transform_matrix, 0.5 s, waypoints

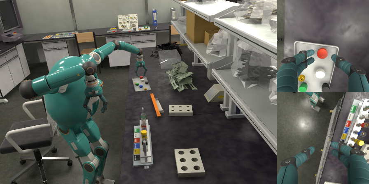R 360 -398 1100, 0 0 -100, 85 53 0, 42, tips 0 -30 146, 12 29 146, -12 29 147. L 250 778 849, 0 -1 -100, 89 46 0, 44, tips 0 31 146, 12 -30 147, -12 -30 146. Base. Camera 935 -1394 1702, -29 86 -42, 96 28 -8
right matrix: -0.528 0.850 0.002 0.360 0.850 0.528 -0.003 -0.398 -0.004 0.000 -1.000 1.100; gripper: 0.042; thumb: 0.000 -0.030 0.146; index: 0.012 0.029 0.146; middle: -0.012 0.029 0.147
left matrix: -0.465 0.885 -0.001 0.250 0.885 0.465 -0.007 0.778 -0.006 -0.004 -1.000 0.849; gripper: 0.044; thumb: 0.000 0.031 0.146; index: 0.012 -0.030 0.147; middle: -0.012 -0.030 0.146
base: 0.000 0.000 0.000

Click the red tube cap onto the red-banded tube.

right matrix: -0.527 0.850 0.003 0.360 0.850 0.527 -0.003 -0.398 -0.004 0.001 -1.000 1.101; thumb: 0.000 -0.029 0.145
left matrix: -0.466 0.885 0.000 0.249 0.885 0.466 -0.001 0.778 -0.001 -0.001 -1.000 0.826
